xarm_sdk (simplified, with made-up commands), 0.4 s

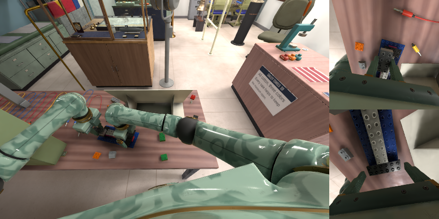R 419 113 49, 0 0 -100, 90 -44 0, 109. L 462 259 98, 0 0 -100, 91 -42 0, 30. Base. Camera 124 -17 614, 60 -14 -79, -23 -97 0
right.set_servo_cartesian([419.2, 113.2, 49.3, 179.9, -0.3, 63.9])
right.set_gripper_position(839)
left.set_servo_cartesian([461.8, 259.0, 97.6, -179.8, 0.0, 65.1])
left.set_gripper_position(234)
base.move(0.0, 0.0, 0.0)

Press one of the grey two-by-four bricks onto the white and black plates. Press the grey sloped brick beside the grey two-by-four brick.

right.set_servo_cartesian([409.3, 54.9, 65.1, 179.8, -0.1, 80.0])
right.set_gripper_position(394)
left.set_servo_cartesian([469.3, 245.7, 87.3, -179.8, 0.1, 64.3])
left.set_gripper_position(157)
